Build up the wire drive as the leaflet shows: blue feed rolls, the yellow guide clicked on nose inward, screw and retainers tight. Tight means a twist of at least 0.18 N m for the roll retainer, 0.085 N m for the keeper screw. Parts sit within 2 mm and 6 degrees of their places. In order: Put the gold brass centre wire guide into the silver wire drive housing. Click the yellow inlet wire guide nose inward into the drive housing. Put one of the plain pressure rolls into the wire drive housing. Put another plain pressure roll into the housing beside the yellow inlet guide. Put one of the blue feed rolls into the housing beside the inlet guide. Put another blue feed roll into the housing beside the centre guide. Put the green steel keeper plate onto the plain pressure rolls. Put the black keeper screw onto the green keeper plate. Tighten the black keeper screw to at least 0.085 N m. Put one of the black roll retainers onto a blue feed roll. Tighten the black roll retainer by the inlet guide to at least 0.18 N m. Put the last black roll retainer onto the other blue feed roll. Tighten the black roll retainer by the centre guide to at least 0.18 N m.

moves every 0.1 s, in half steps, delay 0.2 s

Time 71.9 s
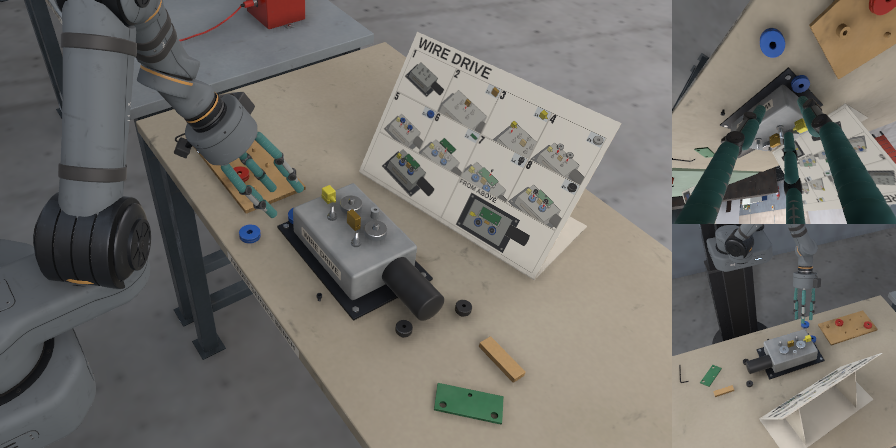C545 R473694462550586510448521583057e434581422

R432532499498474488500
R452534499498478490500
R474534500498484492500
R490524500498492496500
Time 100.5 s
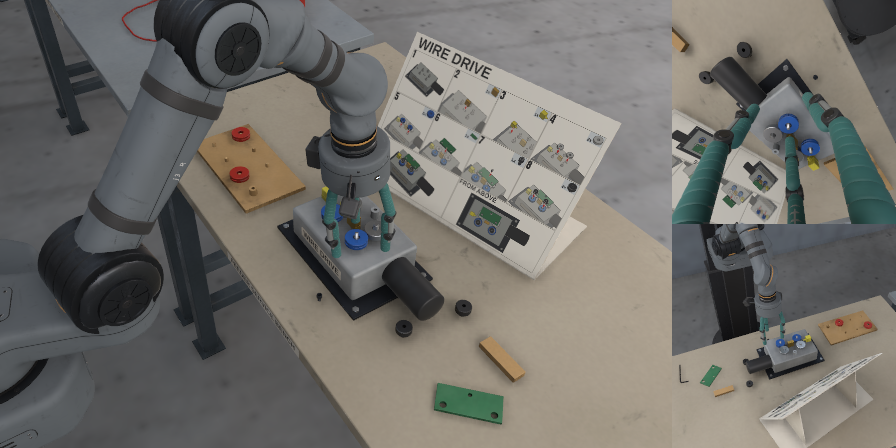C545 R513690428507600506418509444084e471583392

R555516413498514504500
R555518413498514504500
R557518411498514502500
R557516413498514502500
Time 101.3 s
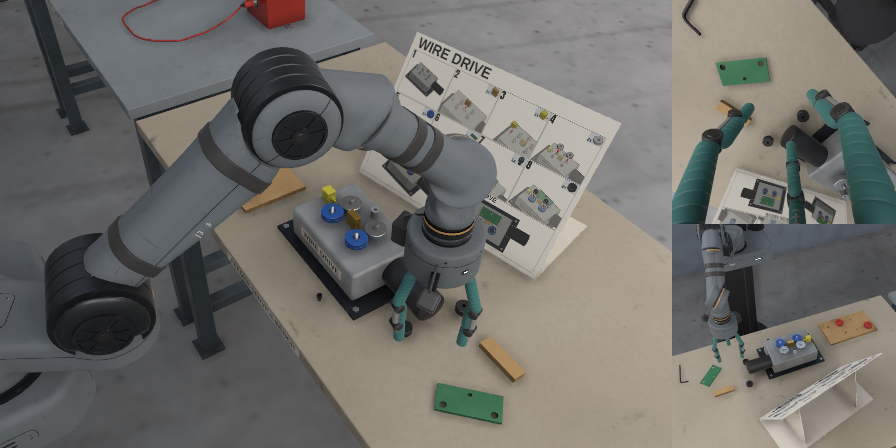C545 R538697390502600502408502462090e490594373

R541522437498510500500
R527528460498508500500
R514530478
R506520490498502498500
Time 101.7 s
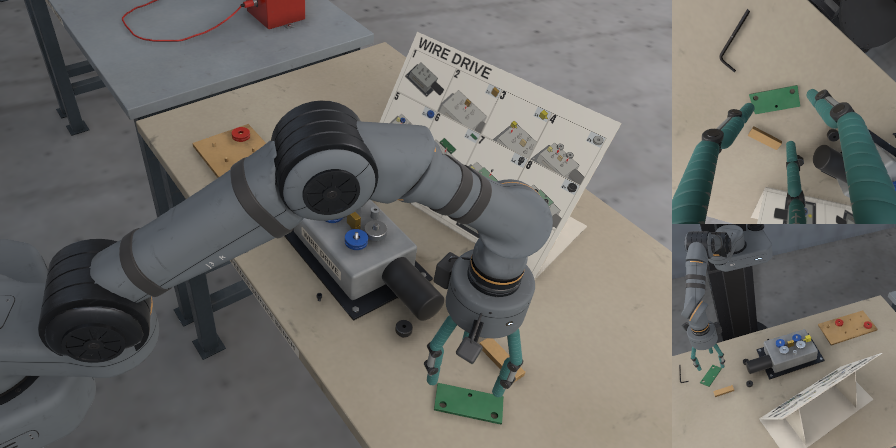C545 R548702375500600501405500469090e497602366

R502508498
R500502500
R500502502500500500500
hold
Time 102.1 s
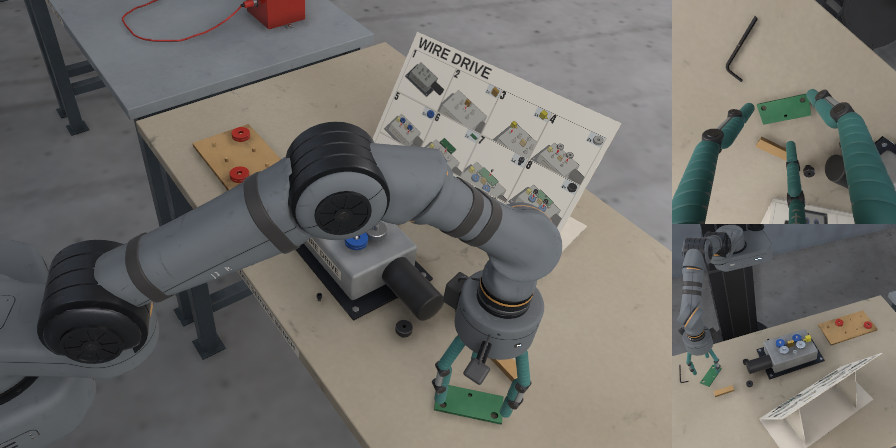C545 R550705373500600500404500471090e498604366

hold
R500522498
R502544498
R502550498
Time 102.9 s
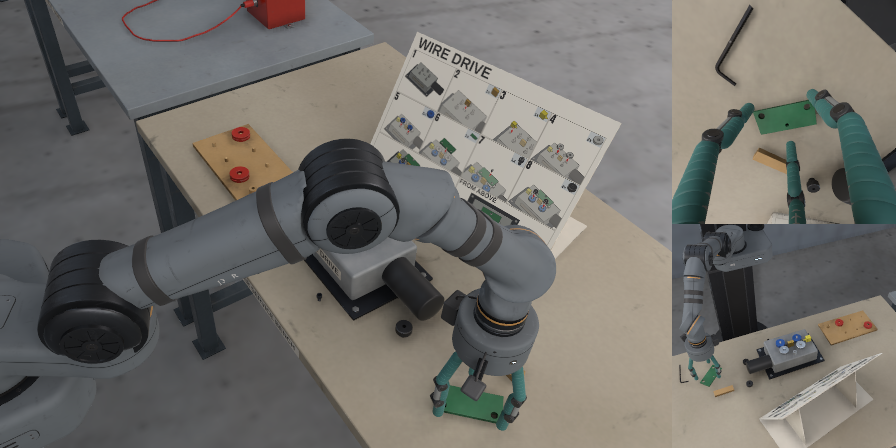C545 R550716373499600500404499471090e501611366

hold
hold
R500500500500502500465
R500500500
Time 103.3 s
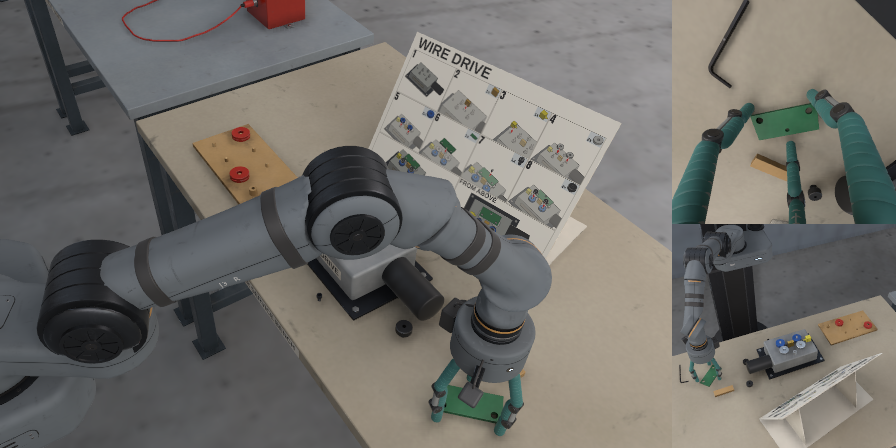C545 R550718373500600500404500471090e502611366

R500500500500500500500
hold
hold
hold
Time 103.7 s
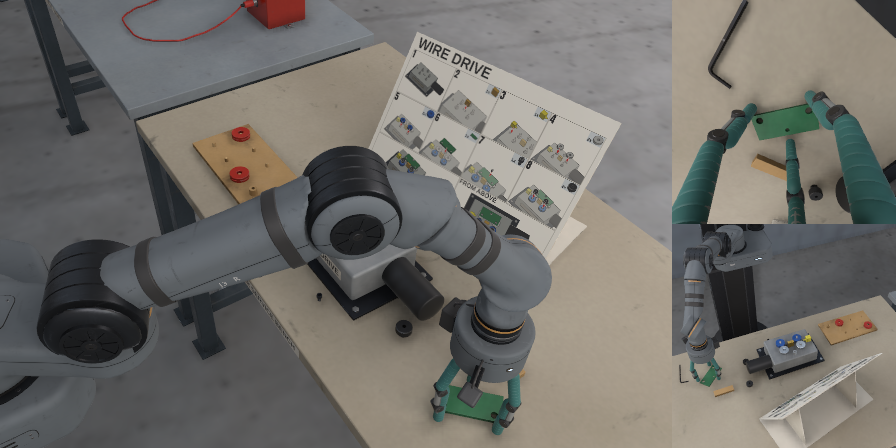C545 R550718373500600500404500472075e502611366

hold
hold
hold
hold
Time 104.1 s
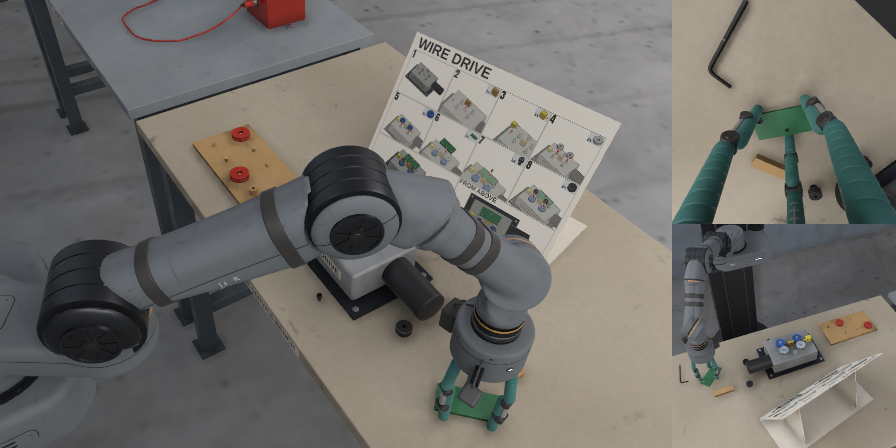C545 R550718373500600500404500472065e502611366

R498464504500502500500
R494430514500504500500
R483424542500512500500
R469440572500520500500
R465454590500524500500
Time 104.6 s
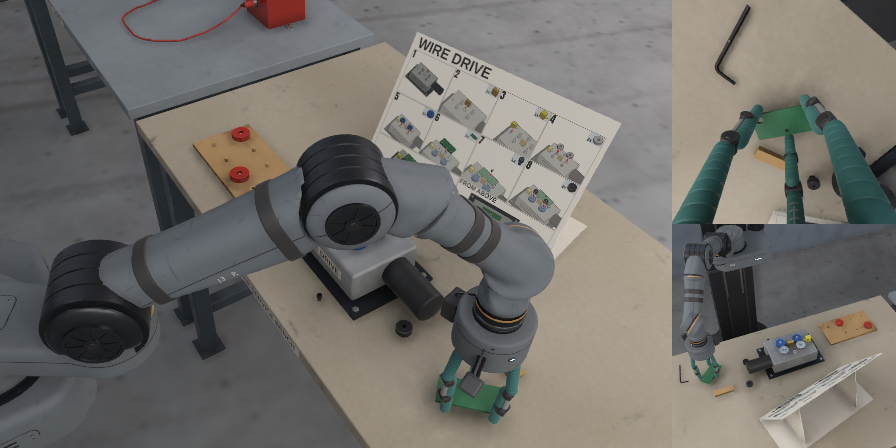C545 R549709375500600500403500474065e498604368

R463460593500524502500
R461462593500524502500
R461464593500524500500
R461468595500524500500
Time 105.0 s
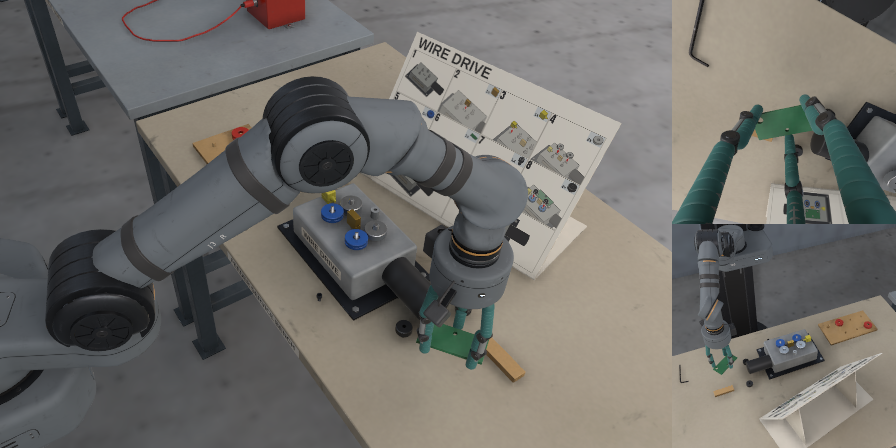C545 R541699394500600500400500492065e490596380

R459472595500524500500
R461474595500524500500
R461474595500524500500
R461476595500524500500
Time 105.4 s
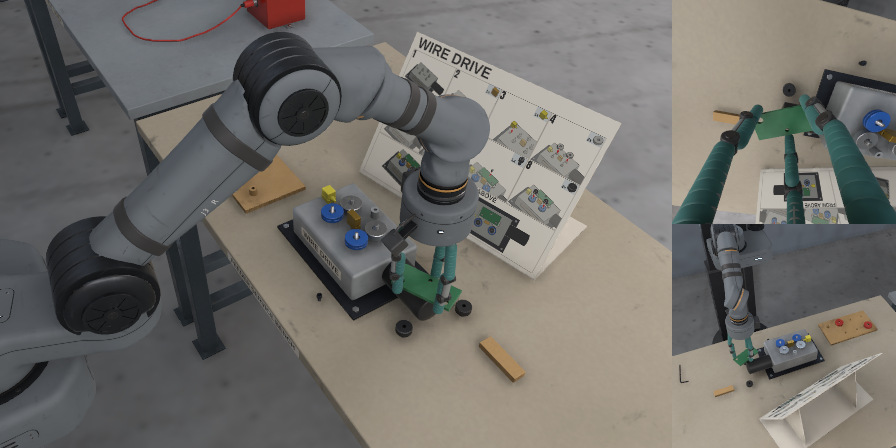C545 R532692415500600500401500511065e483592393

R459480597500524500500
R459486597502524500500
R459494597502522500500
R465498586500520500500
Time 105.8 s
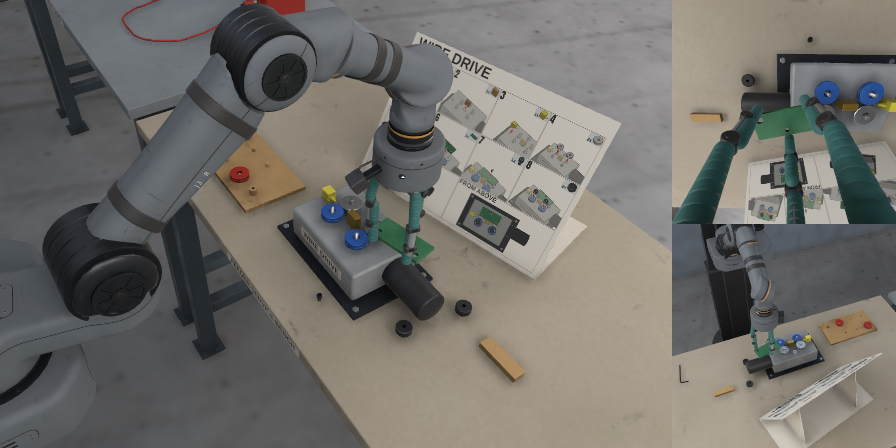C545 R523688435500600499404500529065e477592406

R471500572500518500500
R479510550502514500500
R486516532502510500500
R494512516
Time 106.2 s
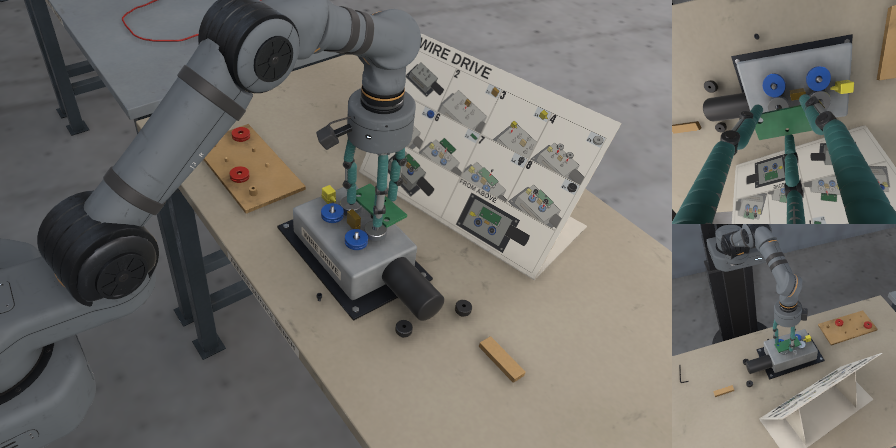C545 R515688453500600499410500543065e473596416

R498506506
hold
hold
hold
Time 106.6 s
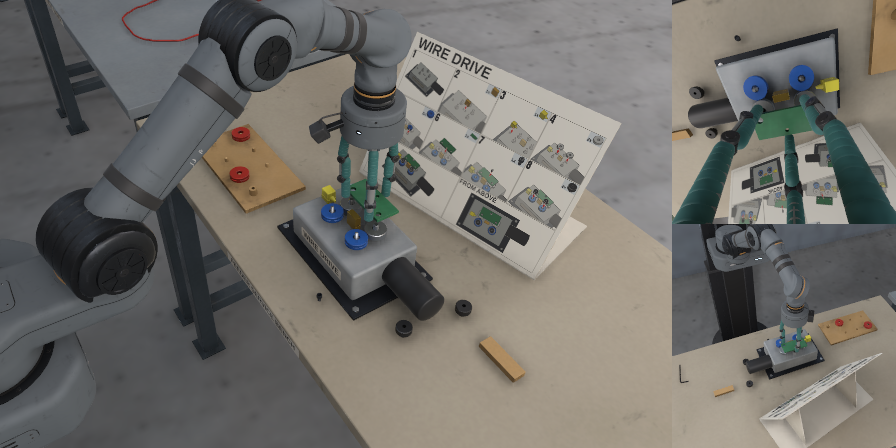C545 R514690456500600500411500546065e473597418

hold
R498508498502500500500
R496516498
R498514498
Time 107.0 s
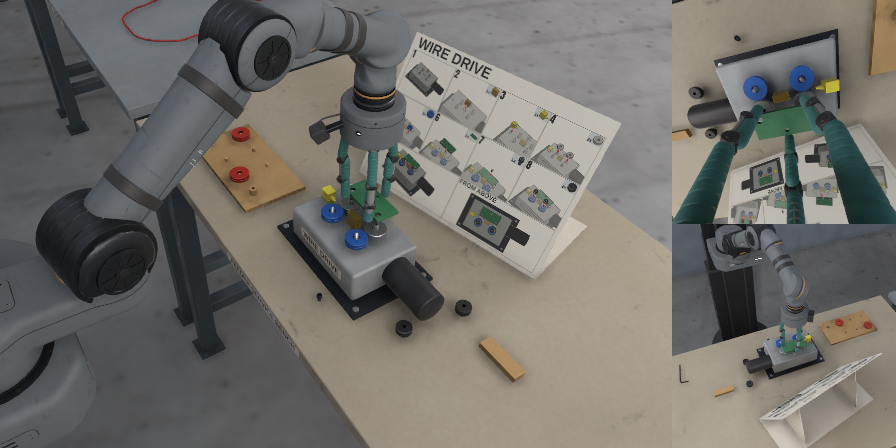C545 R514690456500600500411500546065e473597418

hold
R500500500
hold
hold
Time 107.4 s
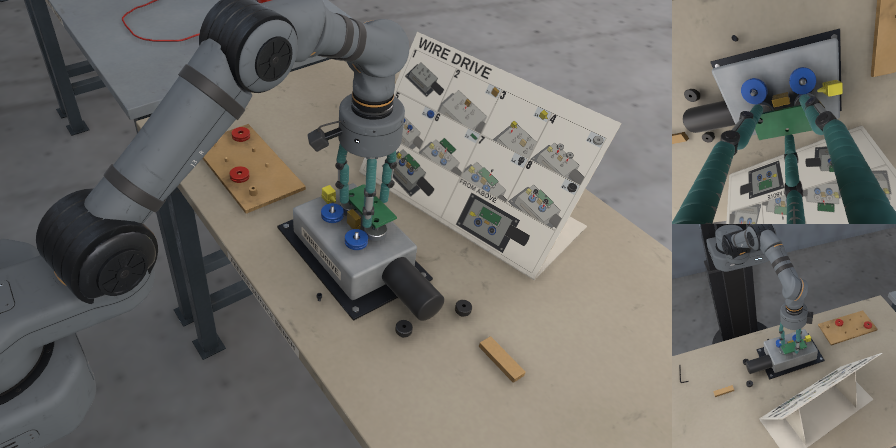C545 R513693456500600501411499546065e473597417

R500500500
R500502500
R500504500
R500508500
R500510500
R500512500
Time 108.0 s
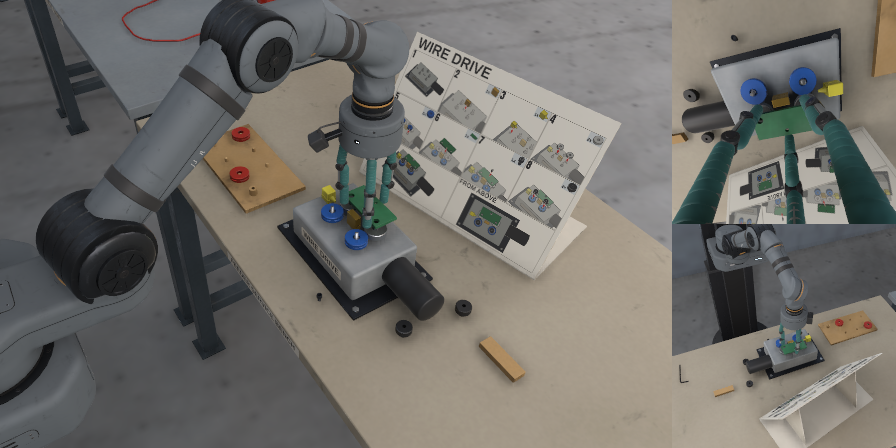C545 R513694456500600501411499546065e474598418

hold
hold
hold
hold
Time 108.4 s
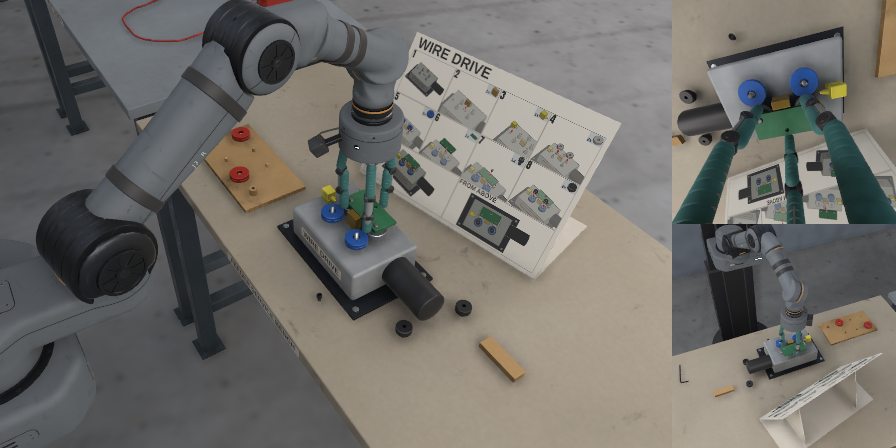C545 R513696456500600501411500546065e474599418

R500500500500500500514
R500500500500500500509
hold
hold
hold
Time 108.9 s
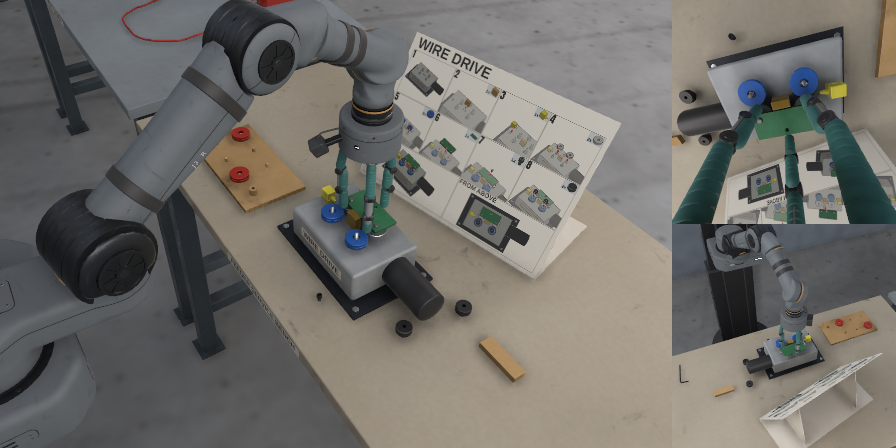C545 R513696456500600501411500546073e474599418

hold
R496472494500496500500
R492446486500488500460
R482454472500476500500
R473480458500468500500
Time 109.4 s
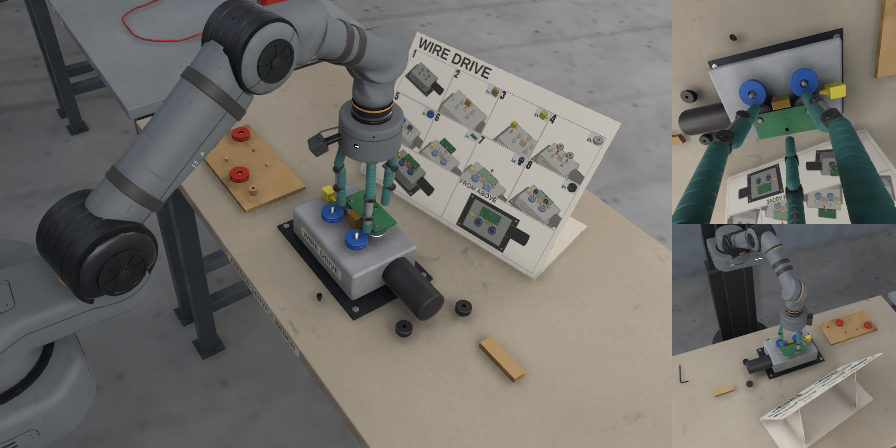C545 R513694456500600501411500545074e473597417

R469496454498464500500
R467500452498462502500
R467502452498462502500
R469504450500462502500
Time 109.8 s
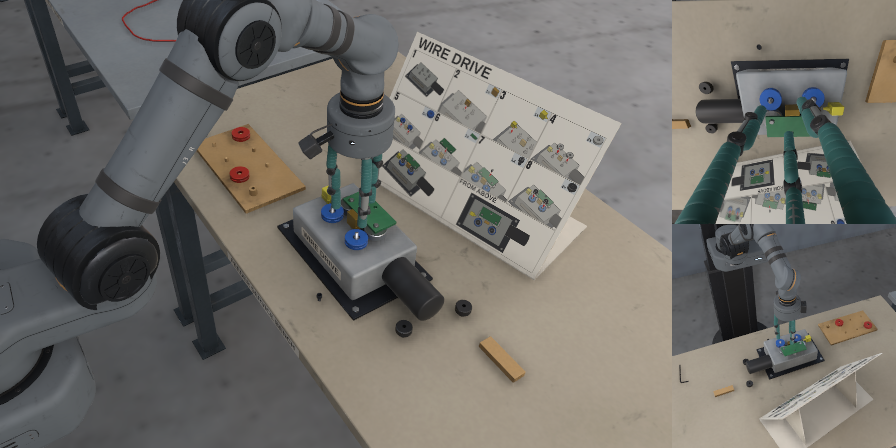C545 R507688446501600501402500520046e468587408

R467508452500462502500
R469514454498462500500
R471522458498462500500
R473530460498462502500
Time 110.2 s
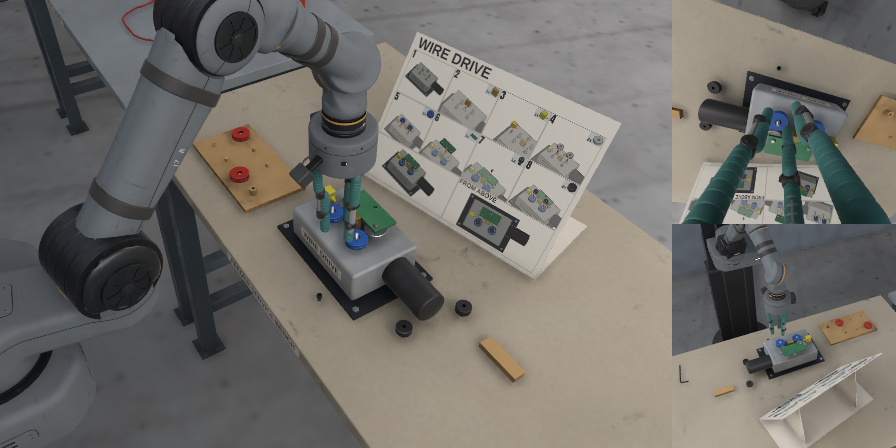C545 R501689437500600501400500495034e465582402

R475536464500462502500
R480542470500462502500
R486544478500466500500
R492540488500472500500
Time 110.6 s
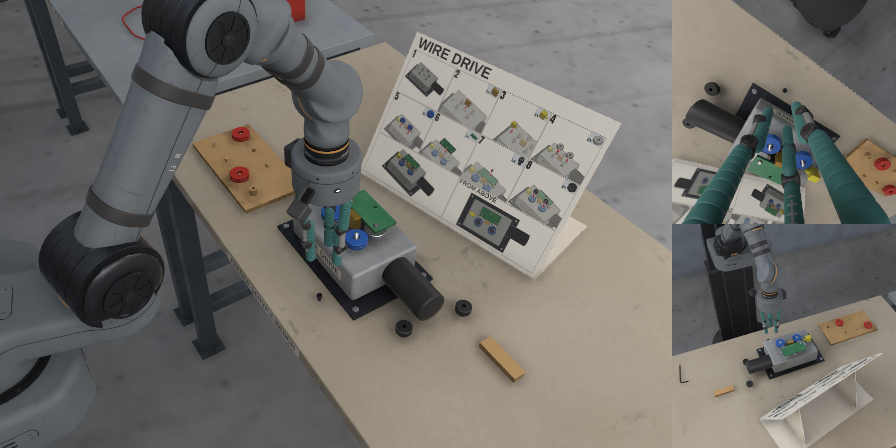C545 R495696427500600501407500463034e465581398

R496526494500484500500
R500510498
R500502500
hold
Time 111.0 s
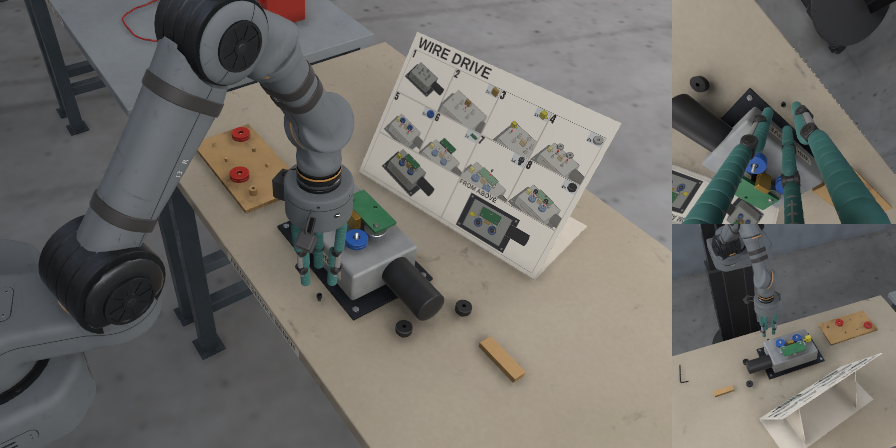C545 R493704425500600500415500447034e467583399

hold
hold
R500522500
R502544500
R502552500
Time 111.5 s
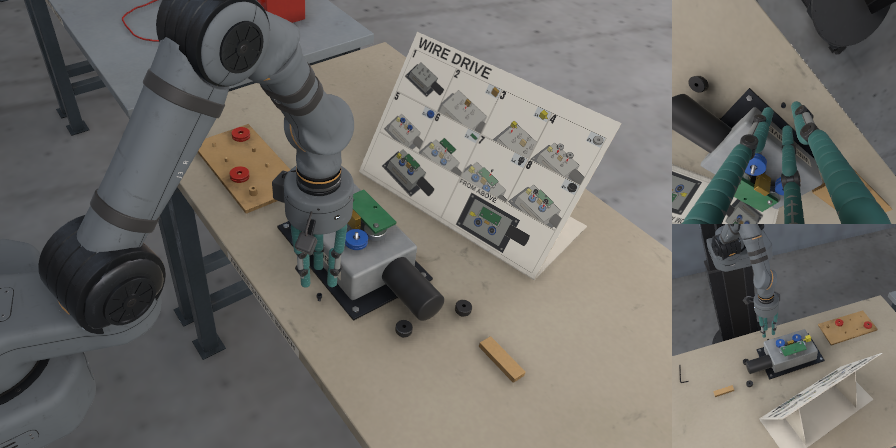C545 R494704425500600501415501448034e468584400

R502544500
R498530500500500500500
R498520500
hold
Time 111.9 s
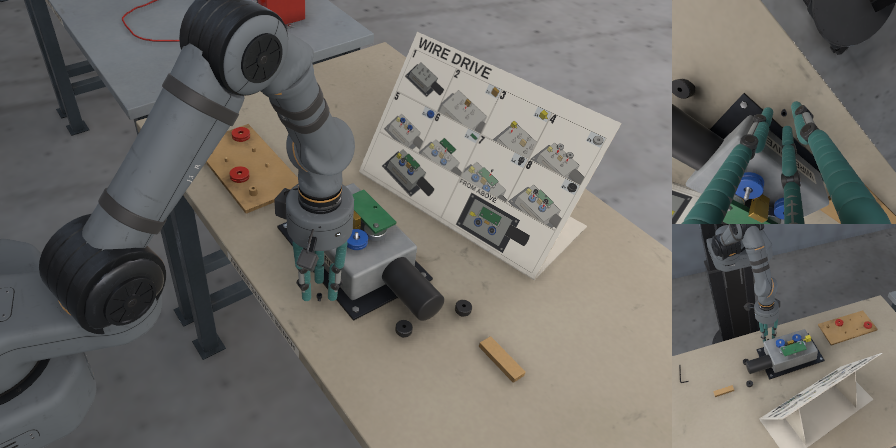C545 R494714425500600500415500448034e472589403

hold
R500500500
R500500500500500500466
hold
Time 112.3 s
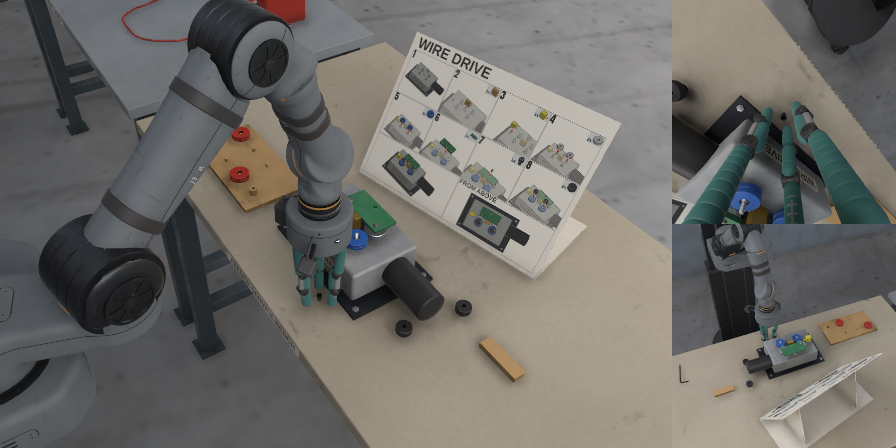C545 R494716425500600500415500448034e473591404

hold
hold
hold
hold
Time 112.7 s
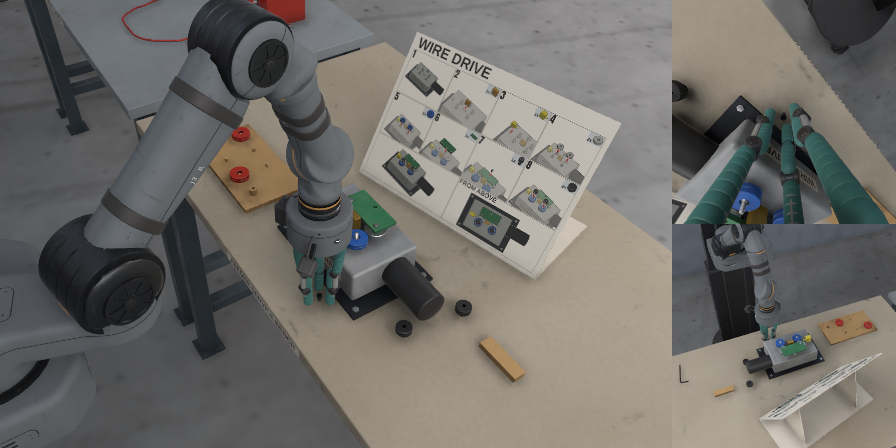C545 R494716425500600500415500448018e473591404

hold
hold
hold
hold
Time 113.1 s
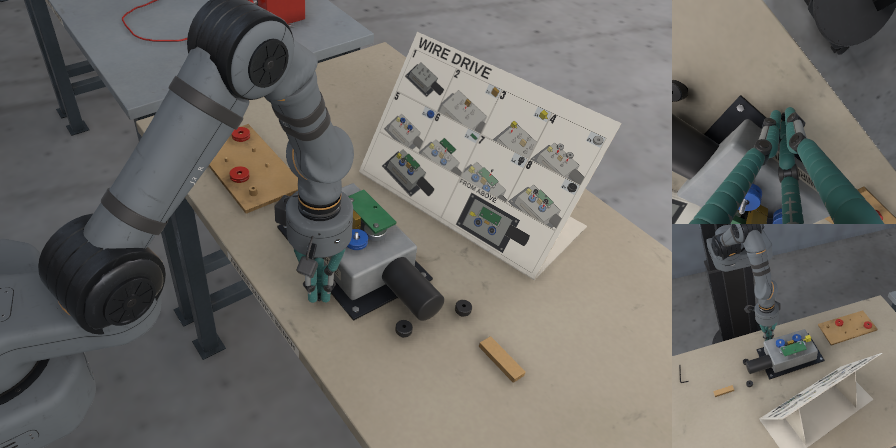C545 R494716425500600500415500448009e473591404

R502468500
R504436504
R510418512
R518416526
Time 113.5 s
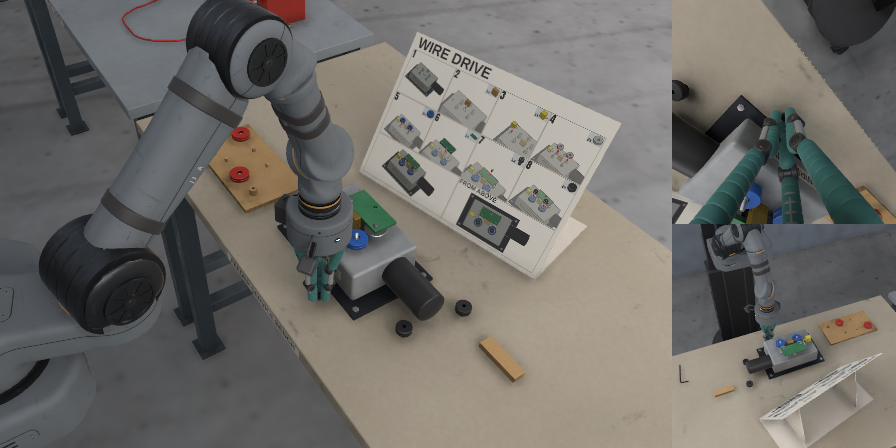C545 R494711425500600500415500448009e470587402

R531422542
R541434553
R547446563
R551458569
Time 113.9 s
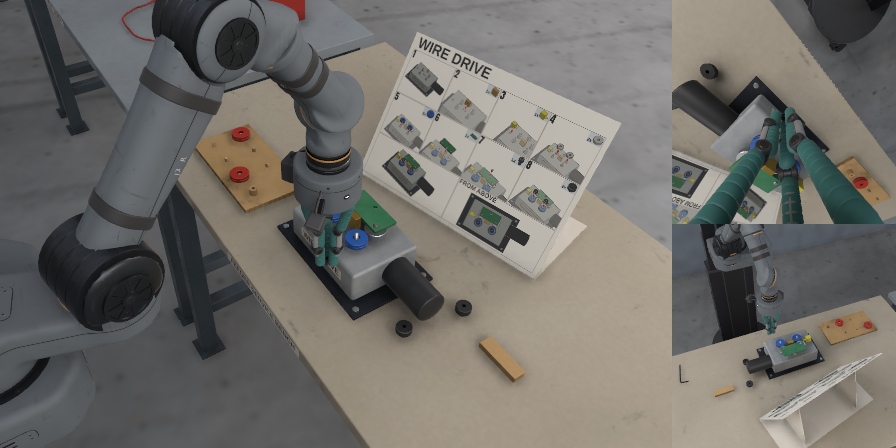C545 R499694432500600500415500447009e466583401

R555476573500498498500
R557490573
R553498569
R545504559
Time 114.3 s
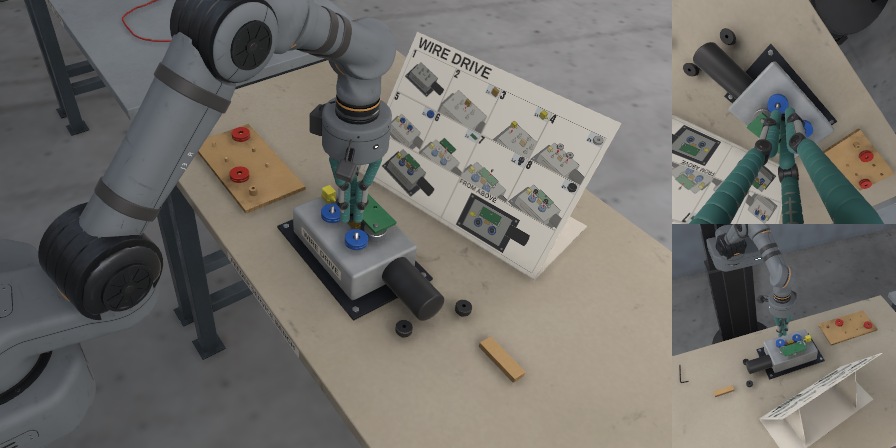C545 R509686447499600500415499447008e472592411

R531512542
R520518526
R510516512
R504508504
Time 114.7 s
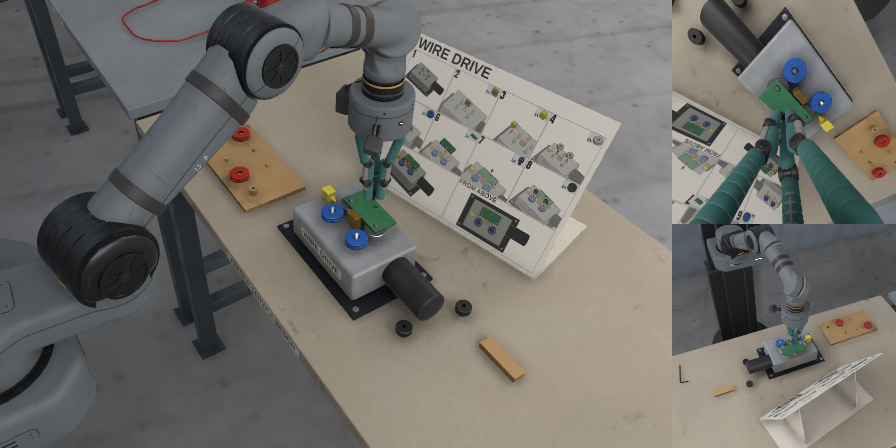C545 R517688458500600500415499447008e476602419

R500502500
hold
hold
hold
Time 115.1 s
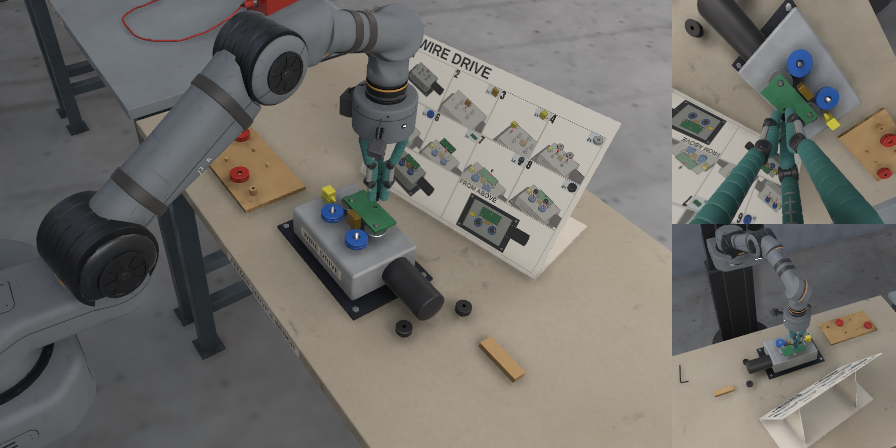C545 R518689459500600500415500447008e476603419

R498510500
R496518500502500500500
R498516500
hold
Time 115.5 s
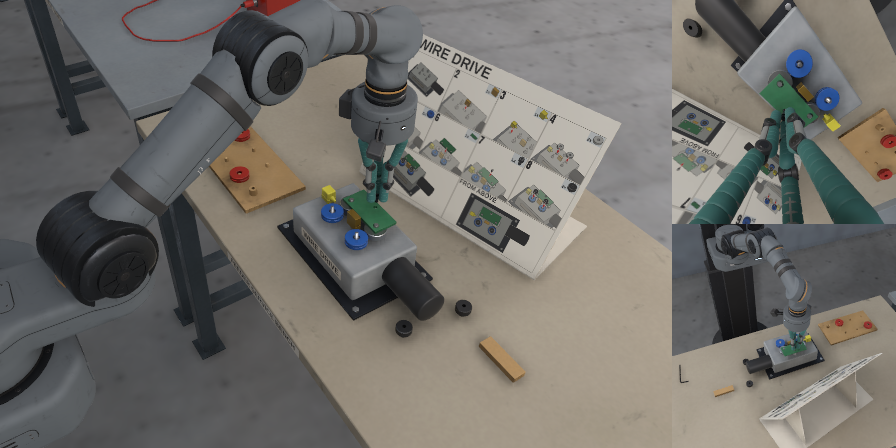C545 R518691459500600501415500447008e476603419

R500502500
hold
R500500500
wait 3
R500502500
R502506500
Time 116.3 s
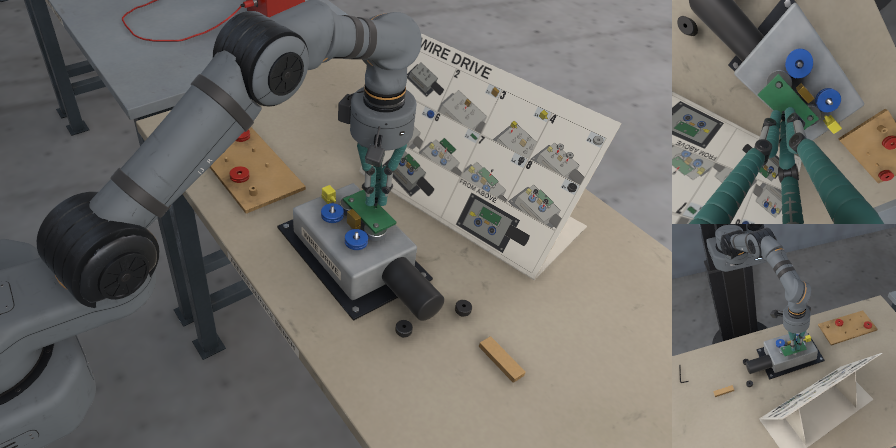C545 R518692459500600501415501447008e477603419

R500510500
R500510500
R500510500
hold
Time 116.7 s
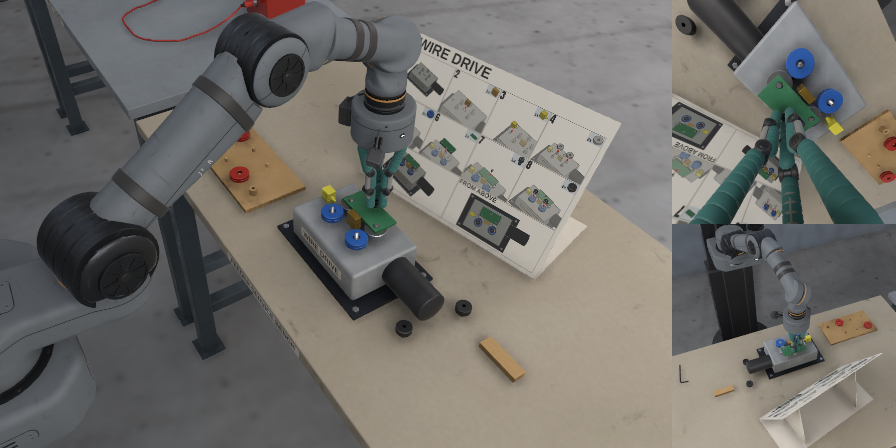C545 R518694459500600501415501447008e477604419

R500502500
hold
hold
R500500500500542500500
R500500500500586500500
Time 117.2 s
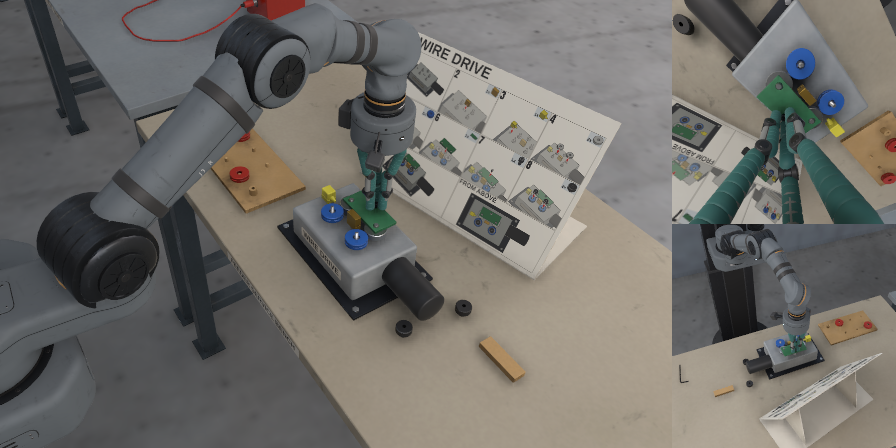C545 R518694459500600501415501447008e477604419

R500500500500602500500
R500500500500602500500
R500500500500602500500
R500500500500602500500
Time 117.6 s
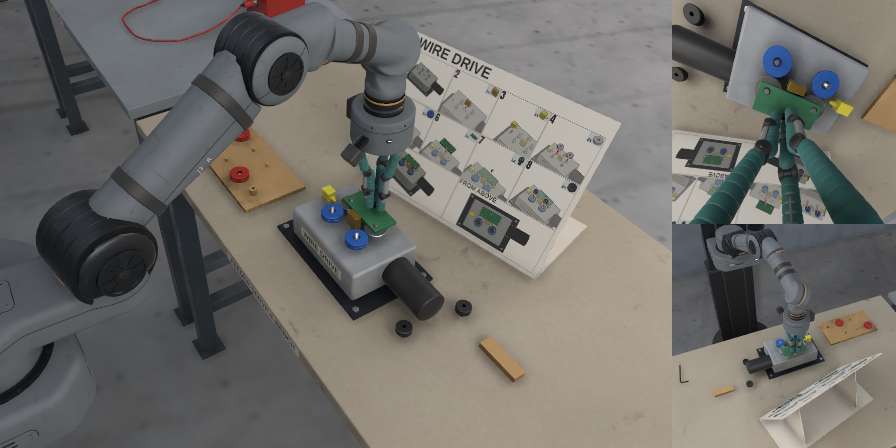C545 R518695459501600501400500505008e476603420

R500500500502602500500
R500500500502602500500
R500500500500602502500
R500500500500604502500
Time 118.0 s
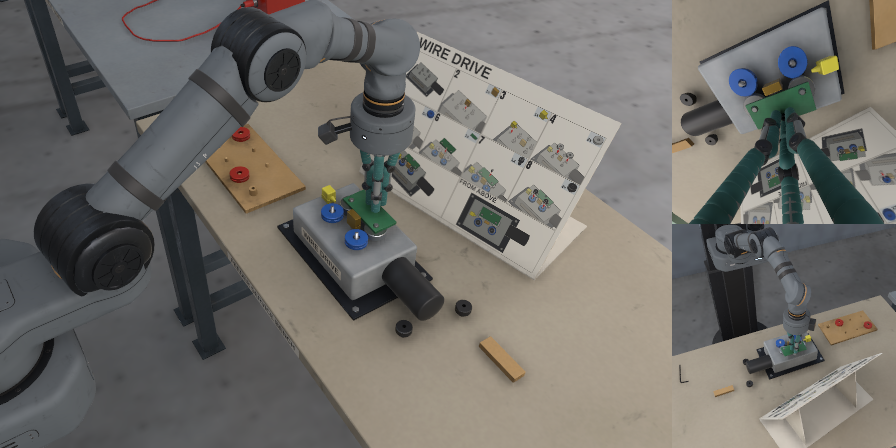C545 R518695459501600501432500573008e475602421

R500500500500604500500
R500500500500602500500
R500500500500602500500
R500500500500602500500
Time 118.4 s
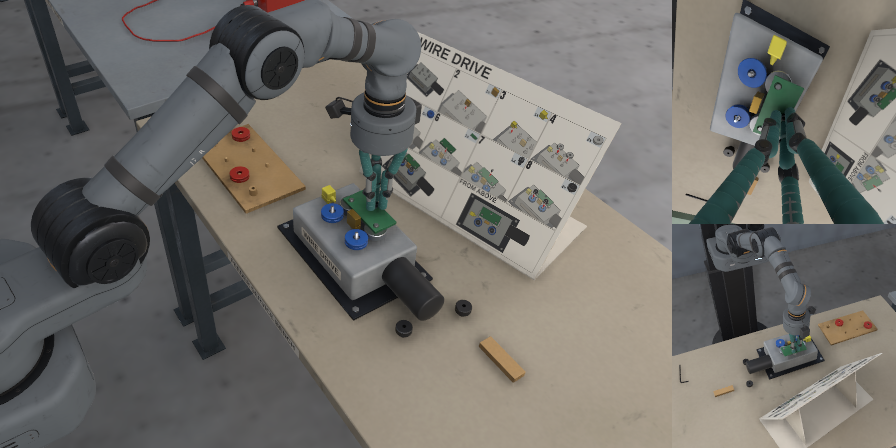C545 R518695459500600501494499600008e475603422

R500500500500602500500
R500500500500602500500
R500500500500604500500
R500500500500604500500
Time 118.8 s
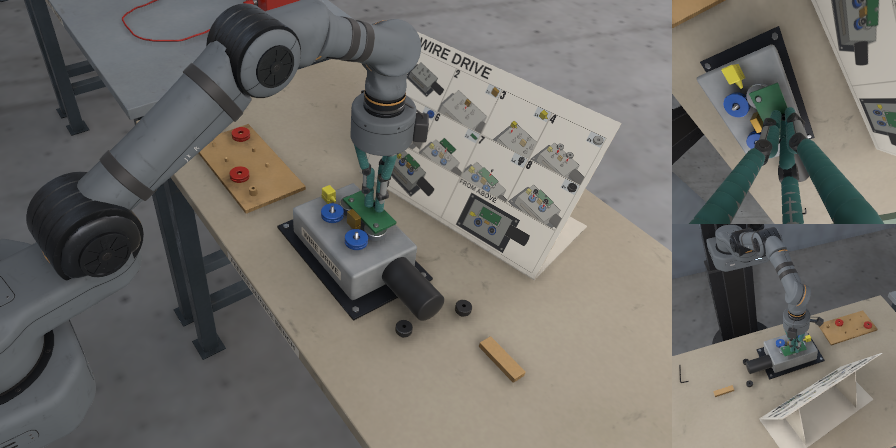C545 R518695459500600501572499569008e474603424

R500500500500604500500
R500500500500602500500
R500500500500602500500
R500500500500604500500
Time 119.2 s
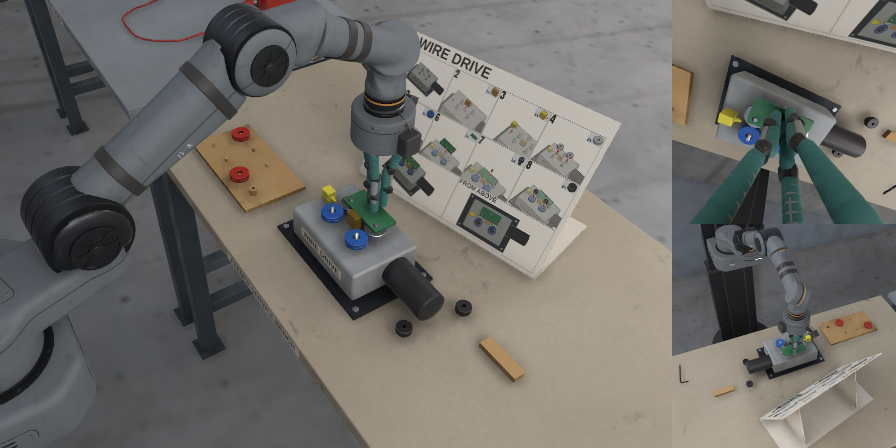C545 R518695459500600501600500507008e473603425

R500500500500602500500
R500500500500596500500
R500500500500560500500
hold
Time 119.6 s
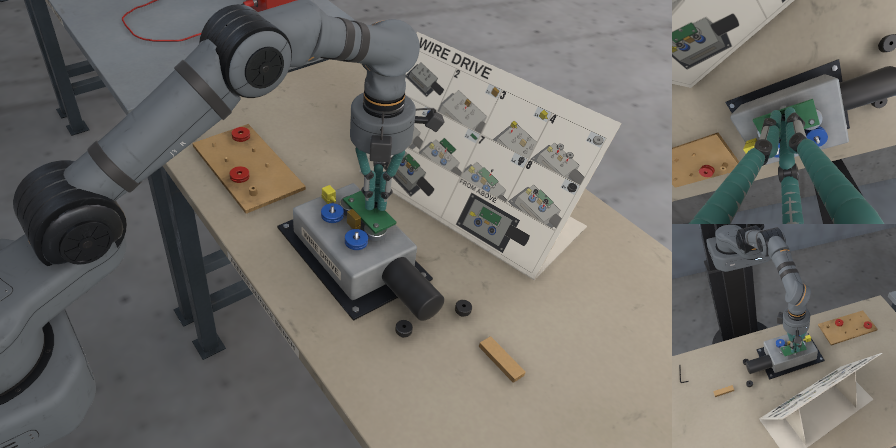C545 R518695459501600501576500435008e471605426

hold
R500500500500500500500
hold
R500500500500500500514
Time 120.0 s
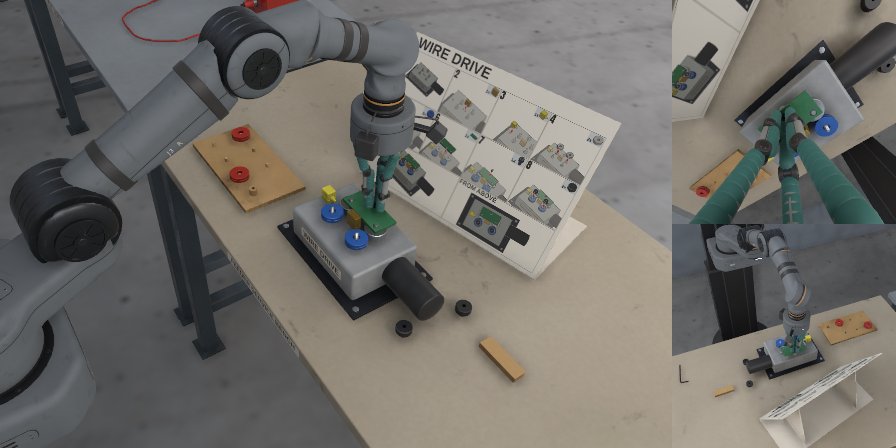C545 R518695459501600501556500417008e471605426

R500500500500500500506
hold
hold
R500500500500492500500
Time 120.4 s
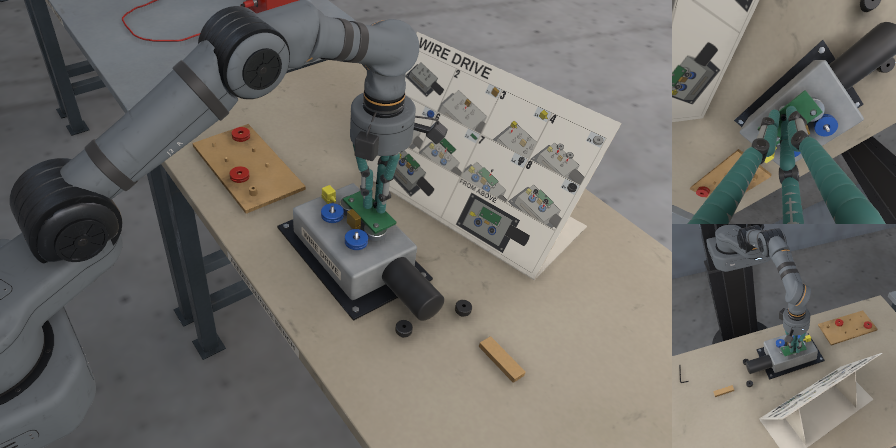C545 R518695459501600501556500417015e471605426

R500500500500456500500
R500500500500416500500
R500500500500396500500
R500500500500392500500
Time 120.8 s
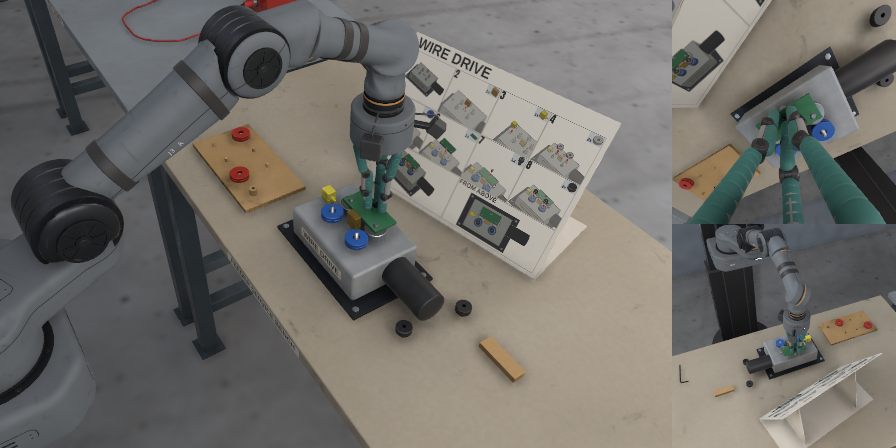C545 R518695459501600501573500432015e471605426

R500500500500392500500
R500500500500392500500
R500500500500394500500
R500500500500394500500
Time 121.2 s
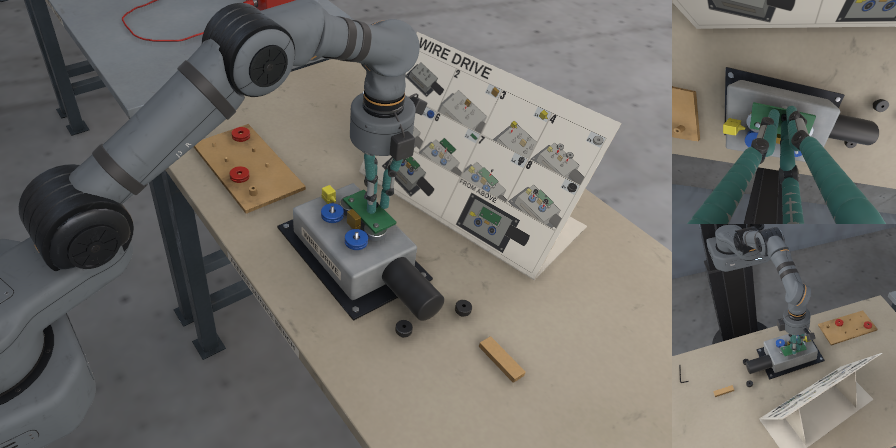C545 R518695459501600501599499516015e473603425

R500500500500394500500
R500500500500392500500
R500500500500392500500
R502500500500394500500
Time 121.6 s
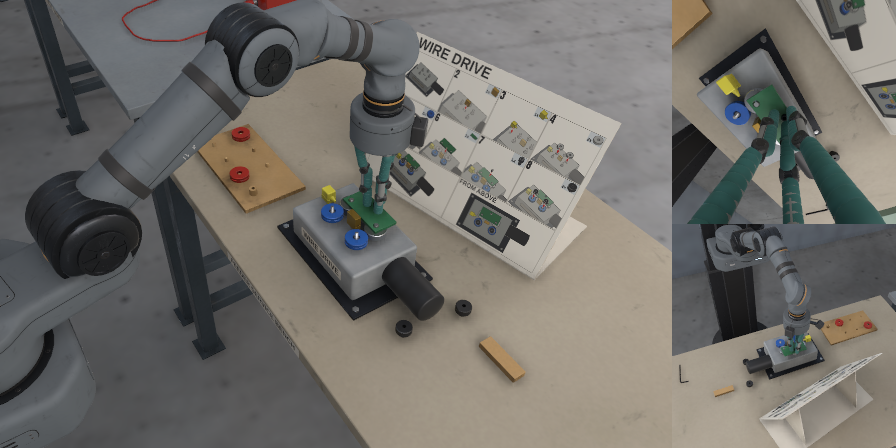C545 R518695459501600501556499583015e474603423

R500500498500394500500
R500500498500392500500
R500500500500392500500
R500500500500394500500
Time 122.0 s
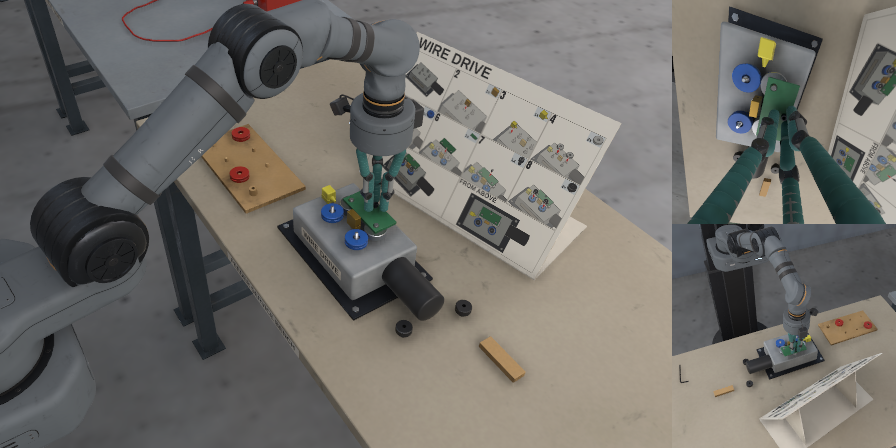C545 R518695459501600501478499598015e475602422

R500500500500394500500
R500500500500392500500
R500500500498392500500
R500500500498394500500
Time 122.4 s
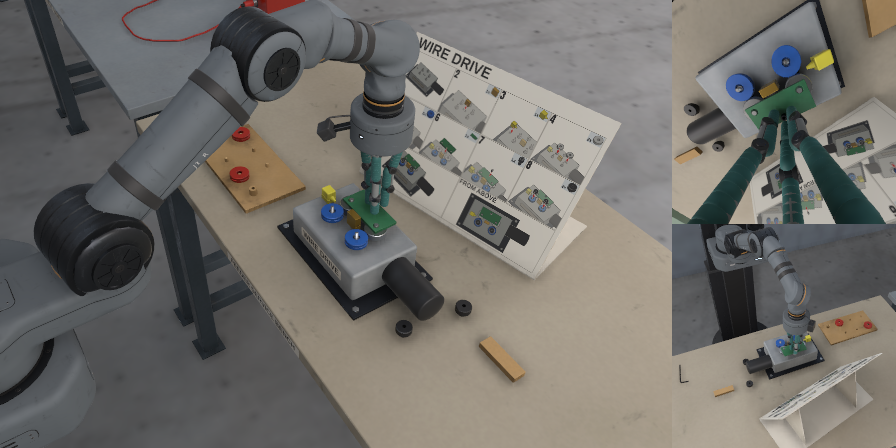C545 R518695459501600501420500560015e476602421

R500500502500392500500
R500502500500392500500
R500502500500394500500
R500500498500394500500
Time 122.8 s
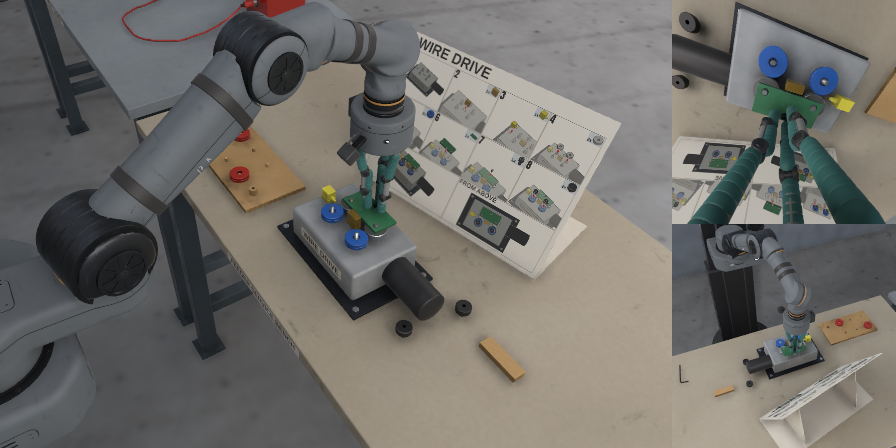C545 R518695459501600501404501473015e477603420

R500498500500394500500
R500498500500392500500
R500500500498392500500
R500502500500400498500
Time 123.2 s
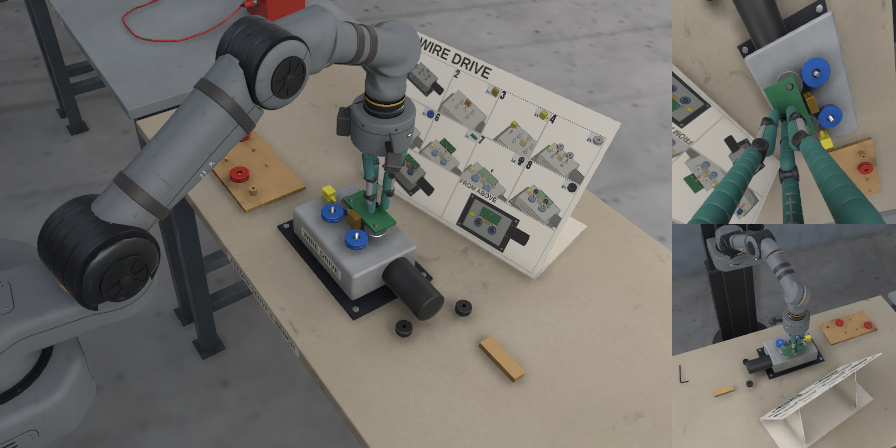C545 R518695459500600501453501412015e477604419

R500500500500438500500
R500500500500478500500
hold
R500500500500502500485
